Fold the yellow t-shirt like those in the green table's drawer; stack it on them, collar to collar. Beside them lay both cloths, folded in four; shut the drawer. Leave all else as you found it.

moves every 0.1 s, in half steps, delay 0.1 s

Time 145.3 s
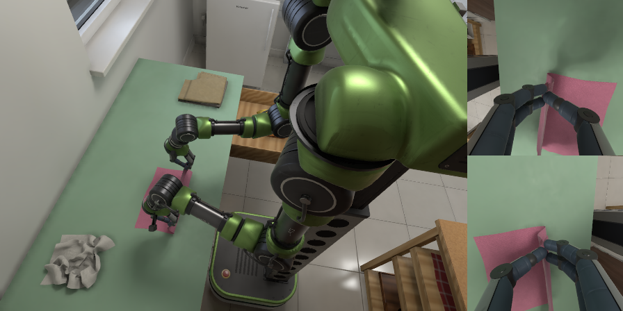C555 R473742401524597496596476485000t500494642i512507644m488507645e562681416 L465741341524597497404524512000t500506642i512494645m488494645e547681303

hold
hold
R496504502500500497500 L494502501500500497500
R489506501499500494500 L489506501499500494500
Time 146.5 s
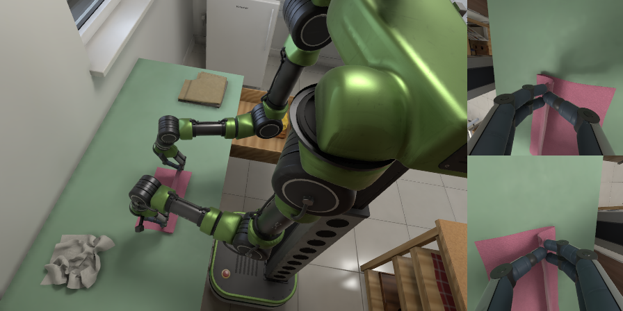C555 R465748402538592494591461486000t500494642i512507644m488507645e544681413 L456748342538592495408538512000t500506642i512494645m488494645e529681311

R472532504499500489500 L472532504499500489500
R475530503499500489500 L475530503499500489500
R480522503499500492500 L480522503
R486516502499500494500 L486516502499500494500
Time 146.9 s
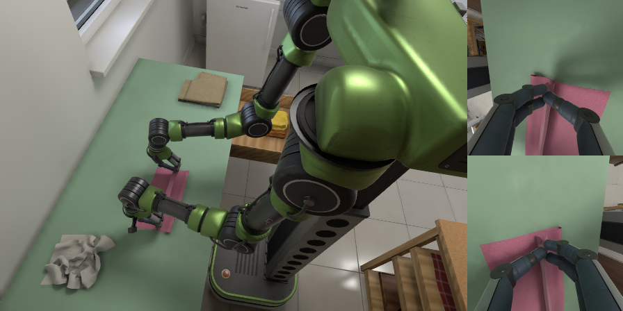C555 R460753403545589493588455486000t500494642i512507644m488507645e535679413 L451753343545589494411545512000t500506642i512494645m488494645e521679314

hold
L497504500
hold
hold
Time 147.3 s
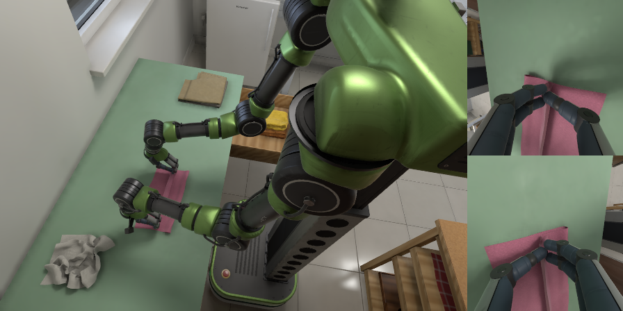C555 R459755403546588493587453486000t500494642i512507644m488507645e533678413 L450755343546588494412547511000t500506642i512494645m488494645e519678314

hold
R492502501501500508500 L492502501501500508500
R483504502504502518500t500502499i500498499m500498499 L483504502501500518500t500497499i500501499m500502499
R478506503505502526500t500495502i500504501m500504501 L479506504503498525500t500505502i500495501m500496501
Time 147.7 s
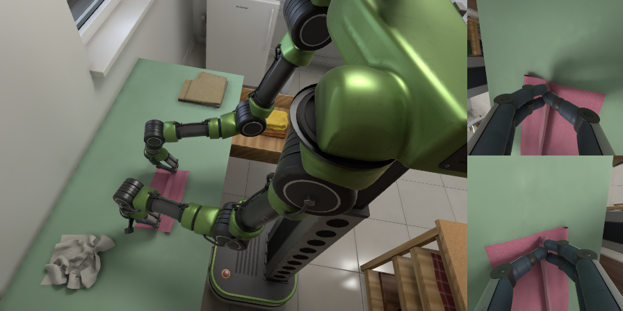C555 R458755403545589493588455486000t500494642i512507644m488507645e533679413 L449755343545589494411545511000t500506642i512494645m488494645e519678314

R479506501505502529500t500490503i500508502m500508502 L479506504502498530500t500510503i500492502m500492502
R478506503504500531500t500486503i500512502m500512502 L479506504504498531500t500515503i500487502m500488502
R478506503504500531500t500492502i500507502m500507501 L478504503504500531500t500508501i500493501m500493501
R476506505504500531500t500492501i500508501m500508501 L478506503504500531500t500508501i500492501m500491501
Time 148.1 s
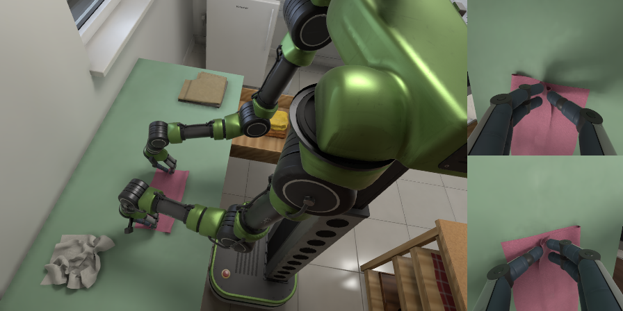C555 R454757404530595495594469485014t500484645i512515646m488515646e539680413 L445757344530595496405530511014t500516645i512485646m488485647e524680313

R476504502505502529500m500505500 L475504503504500531500i500495500m500495500
R478504503505502529500 L476504505504498531500t500504500
R479502501505502529500 L479502504504500531500
R482502504504500531500 L480500503504498531500
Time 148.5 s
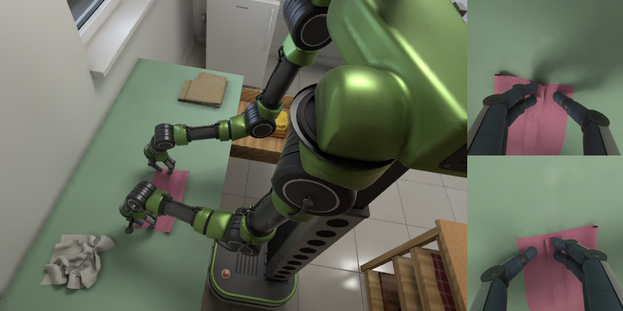C555 R449758404514599498597485483025t500478646i512520647m488521647e543681413 L440758345514599498402514511025t500522646i512480646m488480647e528680311

R482498504504500531500 L482496504502500530500
R482496504505500526500 L479494504503498525500
R480496503504500521500 L479496504503500520500
R478496503 L476496505
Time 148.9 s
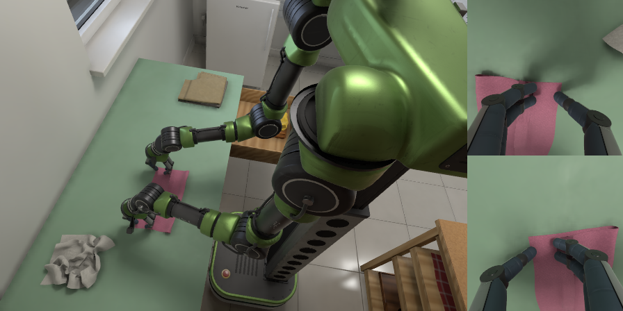C555 R446758405499600500599501483026t500478646i512521647m488521647e547681413 L437757345499600500401499511026t500522645i512479646m488479647e532681310

R475498503 L475498503
R474498505 L472498504500500503500
R472498504 L472500504
R474498505 L474500505
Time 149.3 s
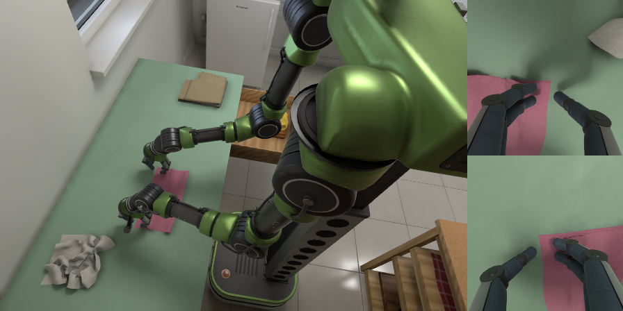C555 R442757406495600501598505483026t500478646i512521647m488521647e544681413 L432757346495600501401495511026t500522645i512479646m488479647e529681311

R474498505 L472498504
R472498504 L472498504
R474496505500502500500t500497500i500504500m500503500 L472496504t500503500i500497500m500496500
R482482504500506497500t500488500i500512500m500512500 L480490503500498500500
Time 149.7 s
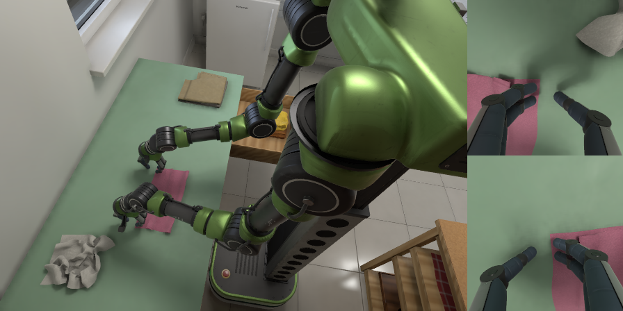C555 R437757406495600501598505483026t500478646i512521647m488521647e540680413 L428757347495600501401495511026t500522645i512479646m488479647e525680313

R492466501499514494500t500480500i500520500m500520500 L490480503500496497500t500503500i500497500
R505452496498524493500t500475500i500526500m500525500 L502466501499494494500
R512446491498534493500t500473500i500528500m500527500 L506456499499492492500
R517452485499540494500t500481499 L509452495500488493500
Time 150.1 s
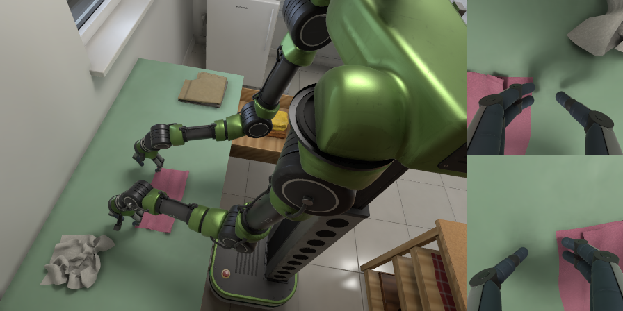C555 R436752406498600500597502475069t500456646i512542647m488542647e538680412 L426754347497600500400497509033t500525645i512476647m488476647e523679313

R520462480500542497500i500511499 L513456487499486494500
R522472471500544497500 L517462481500484497500
R524476468500544500500 L522466471498482499500
R526478467500544500500 L526468467500482500500
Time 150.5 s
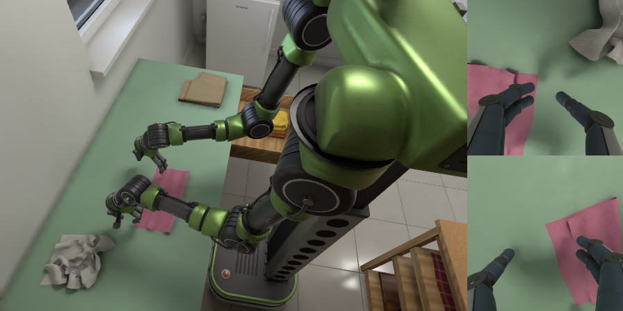C555 R439747403500600500588500453098t500442645i512557647m488557647e539680411 L428747345499600500400499501033t500526645i512476647m488475647e526680312

R527480465500544500500 L526468462500482500500
R527482465500544500500 L529468459500482500500
R525484461500544500500 L530470458500482500500
R524488463500544500500 L530472458500480500500
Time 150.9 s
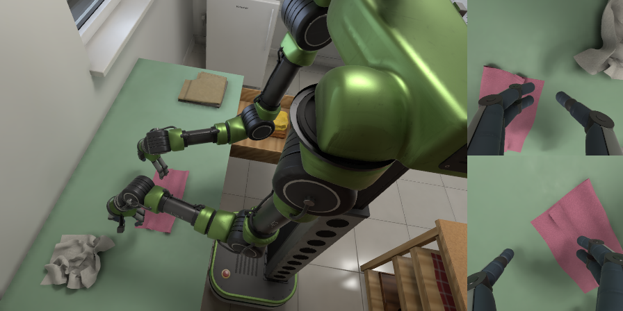C555 R443744398499600500574500433099t500441645i512557647m488557647e539680409 L432742339499600500400499491033t500526645i512476647m488475647e531681310

R522490461500544500500 L530476458500480500500
R522496461500544500500 L527478458498480499500
R520500460500544500500 L527482458498482499500
R520506460500544497500 L527486458500482500500
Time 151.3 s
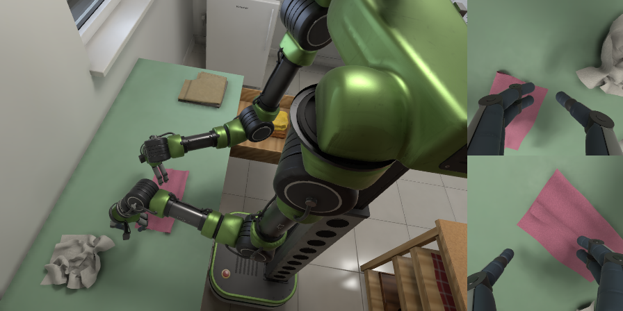C555 R446742391499600500556500417099t500441645i512557647m488557647e537679407 L436739332499600500402499481033t500526645i512476647m488475647e536681307

R519508459500544497500 L529490456500480500500
R517508458498544499500 L530492458500480500500
R519508456500544500500 L530492455500480500500
R519510456500544500500 L529492456500480500500
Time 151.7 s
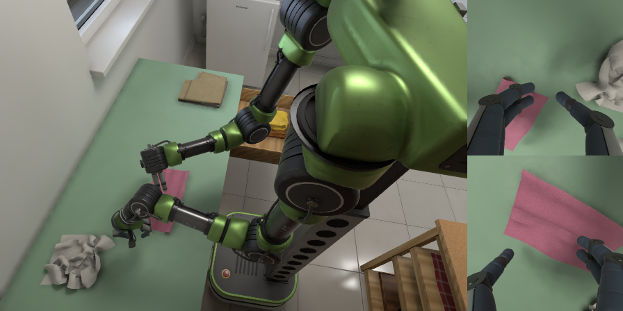C555 R449744385500600500534500406099t500441645i512557647m488557647e533678403 L440737325500600500405500470033t500526645i512476647m488475647e541682306

R519510456500544500500 L529492456500480500500
R516512459500542500500 L528492461498482499500
R514512463500538500500 L525494464498484499500
R512510471498530499500 L520496470500486500500
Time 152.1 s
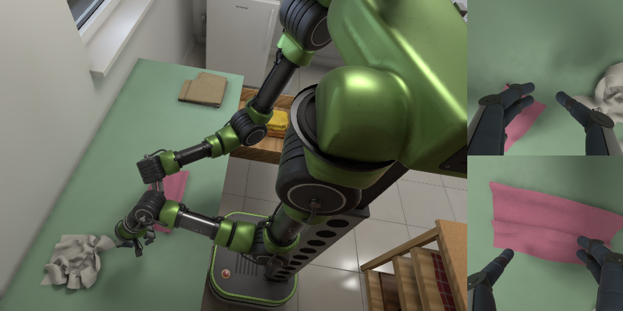C555 R451746378499600500511500401099t500441645i512557647m488557647e529676400 L445736319500600500408500460033t500526645i512476647m488475647e545682305

R509506479498522499500 L515496477500490500500
R506504489 L510498487
R504500495500506500500
hold
